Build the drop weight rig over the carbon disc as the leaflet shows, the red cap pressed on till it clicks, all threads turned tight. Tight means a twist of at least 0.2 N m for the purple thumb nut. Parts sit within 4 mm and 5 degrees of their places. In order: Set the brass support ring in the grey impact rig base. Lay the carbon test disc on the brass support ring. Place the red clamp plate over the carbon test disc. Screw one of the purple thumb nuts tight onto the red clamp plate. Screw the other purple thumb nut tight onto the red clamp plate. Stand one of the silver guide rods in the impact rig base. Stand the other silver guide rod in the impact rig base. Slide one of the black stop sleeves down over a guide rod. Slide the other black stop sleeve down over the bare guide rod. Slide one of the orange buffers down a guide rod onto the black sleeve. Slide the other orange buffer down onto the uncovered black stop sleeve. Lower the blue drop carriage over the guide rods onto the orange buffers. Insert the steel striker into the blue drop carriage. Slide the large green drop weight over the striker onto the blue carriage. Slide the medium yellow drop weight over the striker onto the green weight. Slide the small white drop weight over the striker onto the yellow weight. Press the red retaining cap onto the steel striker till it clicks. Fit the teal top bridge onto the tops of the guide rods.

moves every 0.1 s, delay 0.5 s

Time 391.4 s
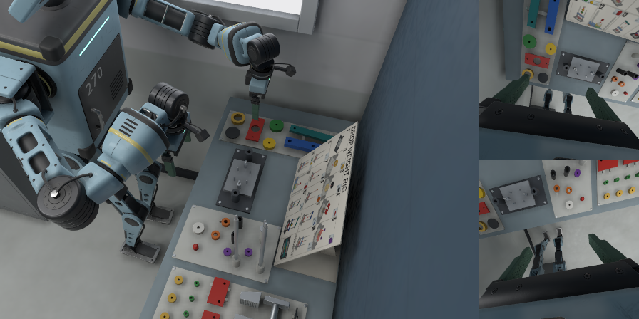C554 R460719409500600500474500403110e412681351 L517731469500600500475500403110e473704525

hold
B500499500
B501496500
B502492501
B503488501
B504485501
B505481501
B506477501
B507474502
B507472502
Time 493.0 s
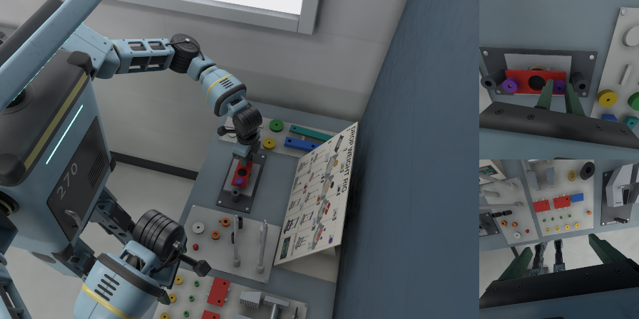C554 R464719326500600499478500403110e418681267 L507784451499600501545500589023e455708504

L500500500500445500500
L500500500500445500500
L500500500500445500500e498504499
L500500501500444500500
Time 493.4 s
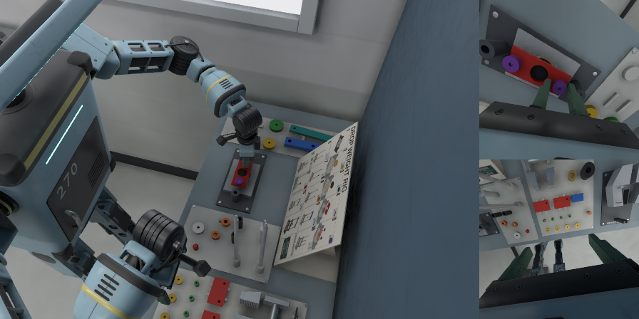C554 R464719326500600499478500403110e418681267 L507784451499600500478500598032e454711503

L500500500500444500500
L499501500500444500500
L500500500500444500500
L500500500500444500500
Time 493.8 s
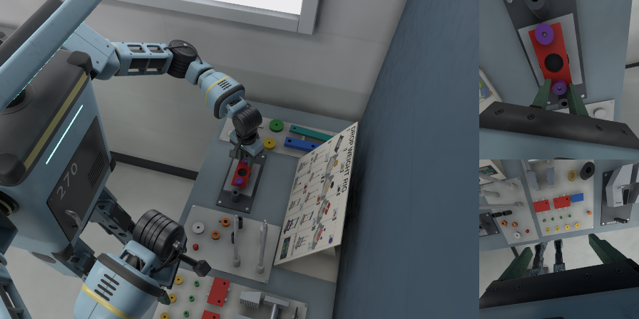C554 R464719326500600500478500403110e418681267 L507784451500600500414500551032e452714503

L500500500500444500500
L500500500500445500500
L500500500500445500500e498506497
L500500500500444500500
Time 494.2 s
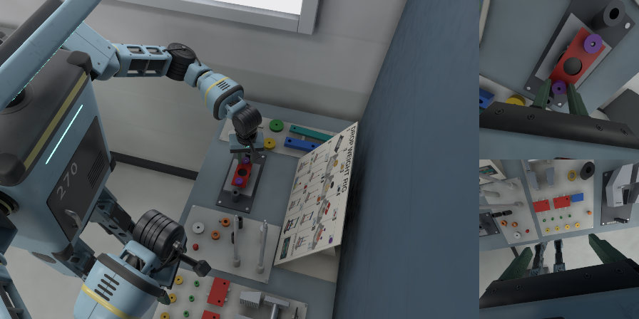C554 R464719326500600500478500403110e418681267 L507784451500600500402500481032e451716502

L500500500500444500500
L500500500499444500500
L500500500499445500500
L500500500500445500500
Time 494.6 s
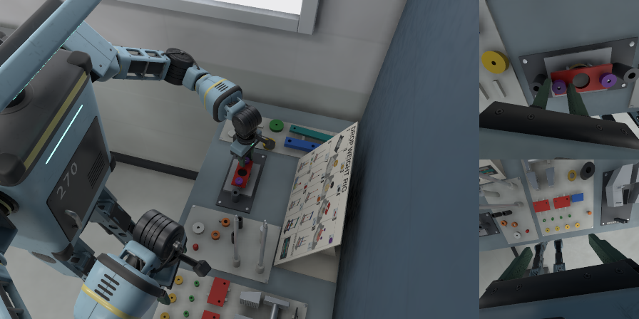C554 R464719326500600500478500403110e418681267 L507783451500600500447500415032e449720501

L500500500500445500500
L500500500500444500500e495510494
L500500500500445500500
L500500500500446500500
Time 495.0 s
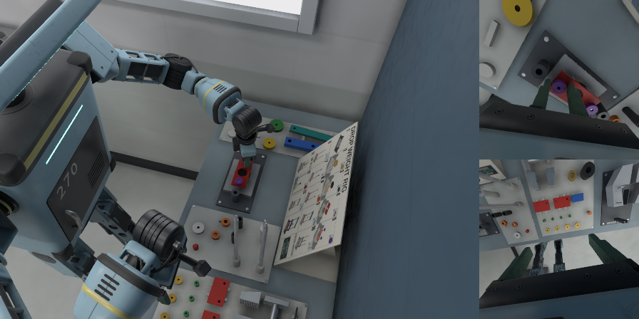C554 R464719326500600500478500402110e418681267 L507783451500600500537500407032e447725499

L500500500500453500500
L500500500500466500481
L500501500500493500500
L500501501500520500500
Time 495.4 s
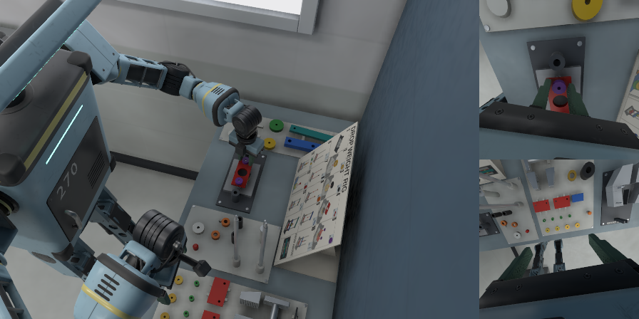C554 R464719326500600500478500403110e418681267 L507783451500600500589500454032e445729497

L500501500500541500500
L500501500500551500500e507486511
L500501500500556500500
L500501500500556500500
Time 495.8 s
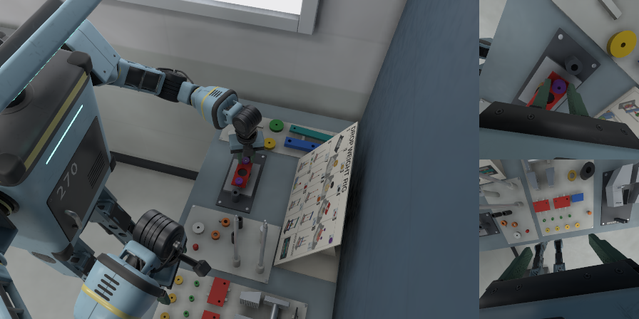C554 R464719326500600500478500403110e418681267 L507783451500600500598500519028e443734493

L500501500500556500500
L500501500500556500500
L501501500500556499500
L501501500500556499500
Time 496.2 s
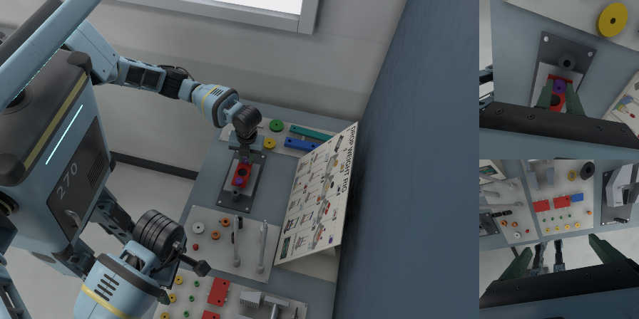C554 R464719326500600500478500403110e418681267 L507783451500600500595500470024e445730496

L501501500500555500500
L501501500500556500500
L501501499500556500500e506488504
L501501499500556499500
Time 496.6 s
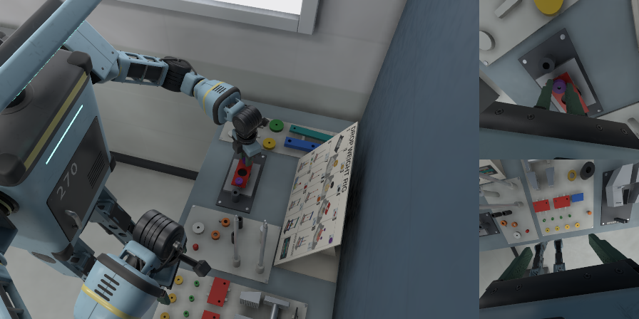C554 R464719326500600500478500403110e418681267 L507783451499600500542500409024e447725499

L501501499500556499500
L500501499500556500500
L500501499500556500500
L500501499500556500500
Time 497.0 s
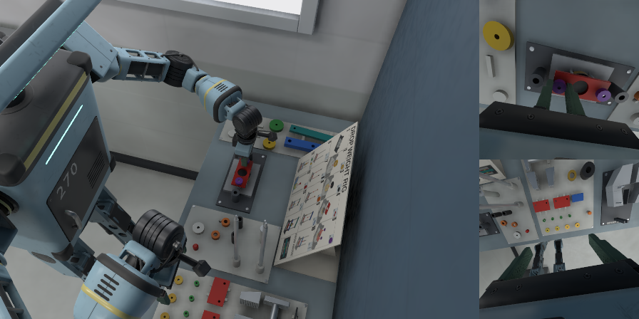C554 R464719326500600499478500403110e418681267 L506783451499600500462500407024e449721501

L500501499500556500500
L500501499500556500500
L500501499500556500500
L500501499500556500500
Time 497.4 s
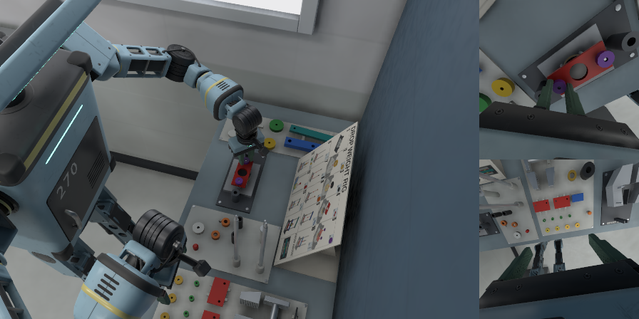C554 R464719326500600499478500403110e418681267 L507783451500600500406500465024e451717502

L500501499500556500500
L500501499500555500500
L500501499500556500500e504491501
L500501499500555500500
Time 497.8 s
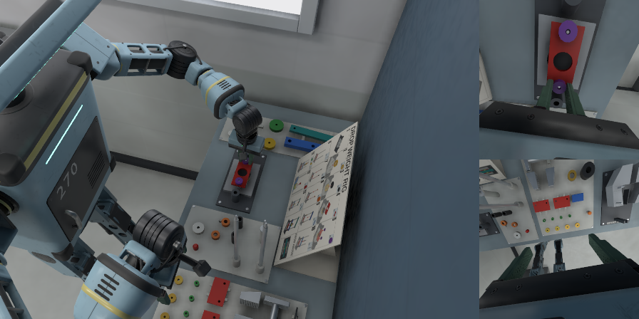C554 R464719326500600499478500403110e418681267 L507783451500600500411499545024e452714503

L500501499500547500500
L500501499500536500500
L500501499500521500500
hold
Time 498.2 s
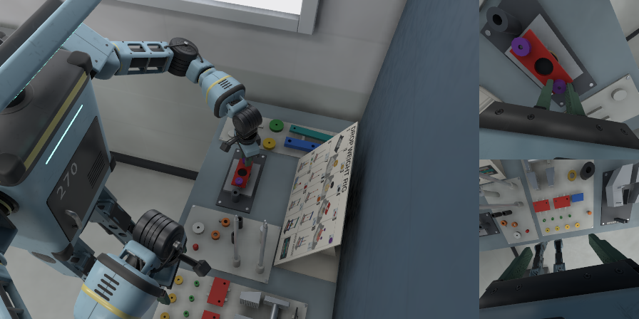C554 R464719326500600499478500403110e418681267 L507783451500600500472499596024e454711503

hold
hold
L500500500500500500500
hold
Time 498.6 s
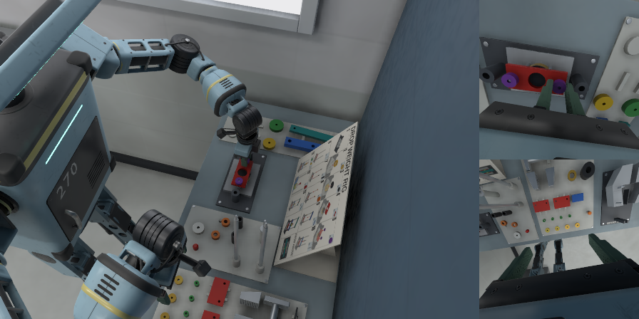C554 R464719326500600499478500403110e418681267 L507784451500600500540500592024e455708504

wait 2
L500500500500486500510
L500501499500472500508
L500501499500460500500
L500500500500452500500
L500500500500448500500
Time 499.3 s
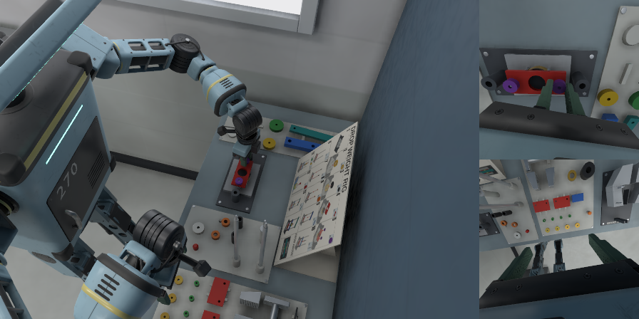C554 R464719326500600499478500403110e418681267 L507784451500600500546500589024e455708504

L500500500500447500500
L500500500500447500500
L500500501500447500500
L500500500500447500500e498504499
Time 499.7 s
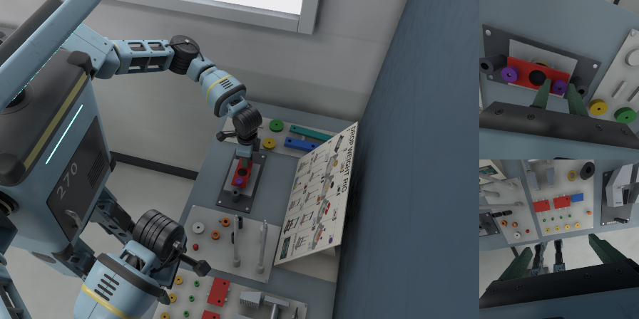C554 R464719326500600499478500403110e418681267 L507784451500600500512500599032e454710503

L500500500500447500500
L500500500500448500500
L499501500500448500500
L500500500500447500500
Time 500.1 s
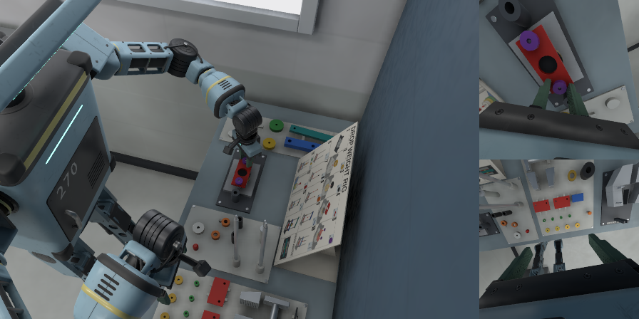C554 R464719326500600499478500403110e418681267 L507784451500600500432500573032e453713503

L500500500500447500500
L500500500500447500500
L500500500500448500500e498506498
L500500500500448500500
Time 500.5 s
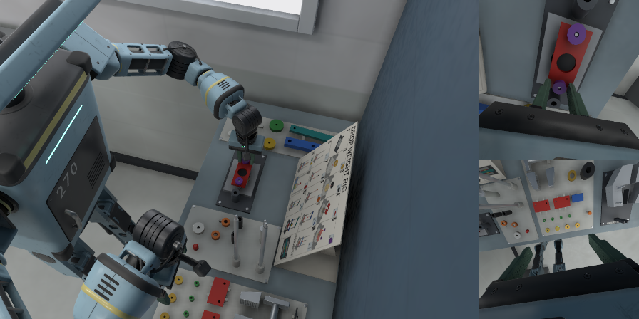C554 R464719326500600500478500403110e418681267 L507784451500600500401500514032e452715503

L500500500500448500500
L500500500499448500500
L500500500499447500500
L500500500500447500500
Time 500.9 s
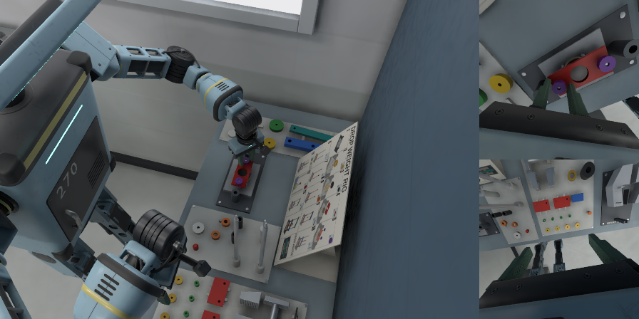C554 R464719326500600500478500403110e418681267 L507783451500600500426500433032e450719501

L499500500500448501500
L500500500500447500500e496508496
L500500500500447500500
L500500500500448500500
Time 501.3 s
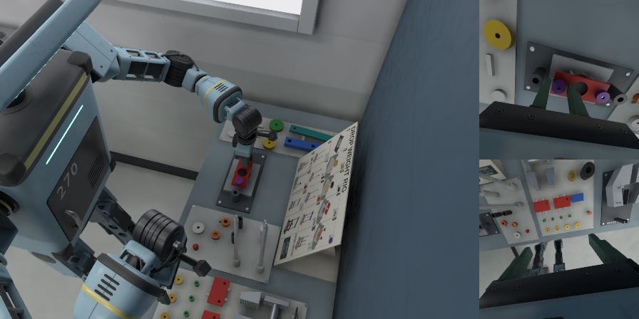C554 R464719326500600499478500402110e418681267 L507783451500600500484500401032e448722500

L500500500500450500500
L500500500500456500500
L500500501500468500481
L500501500500494500500
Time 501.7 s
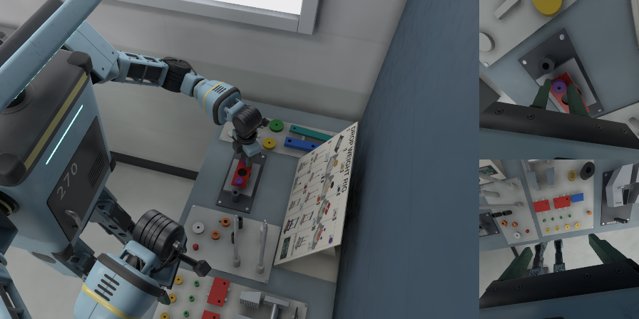C554 R464719326500600500478500403110e418681267 L507783451500600500559500419032e446726498

L500500500500521500500
L500500500500541500500
L500500500500551500500e507486509
L500500500500555500500
